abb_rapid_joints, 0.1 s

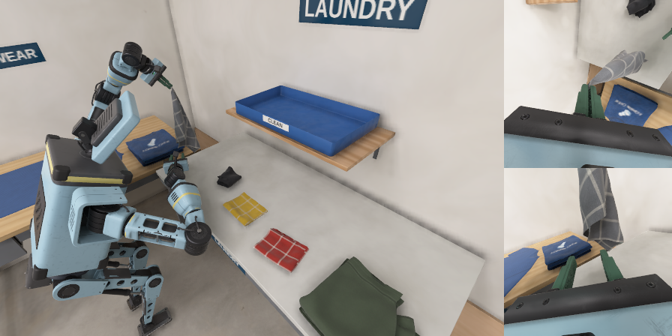R joints 93 44 -66 134 -150 28 44, 465 12 181, 45 89 -7, 89 -45 0, 45. L joints 168 14 -79 64 87 -110 -44, 551 116 502, 61 12 -79, -80 6 -60, 2. Torso joints 323. Base. Camera 138 -1071 860, 48 65 -59, 78 -62 -6
T_ROB_R: MoveAbsJ [93.3,44.3,-66.0,133.9,-150.1,28.3,44.2], vmax, fine, tool0;
T_ROB_R: g_MoveTo 45.0;
T_ROB_L: MoveAbsJ [168.2,13.7,-79.3,63.7,86.7,-110.0,-44.0], vmax, fine, tool0;
T_ROB_L: g_MoveTo 2.3;
Set_torso [322.6];
Set_base [0.0,0.0,0.0];

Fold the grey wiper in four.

T_ROB_L: g_MoveTo 2.2;
